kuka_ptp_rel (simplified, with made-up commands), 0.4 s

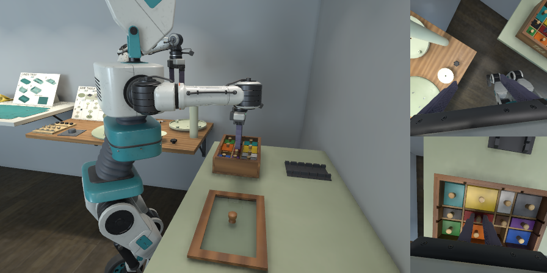R joints 91 22 -96 83 91 -84 102, 505 -81 66, 0 1 -100, -64 -77 0, 25. L joints 141 66 -114 113 -63 104 -134, 359 320 276, 0 0 -100, 0 -100 0, 128. Torso joints 325. Camera -147 -982 480, 44 84 -32, 89 -46 2

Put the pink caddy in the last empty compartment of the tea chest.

R: PTP_REL {A1 2.34, A2 1.48, A3 1.82, A4 1.37, A5 1.77, A6 -2.91, A7 0.08}
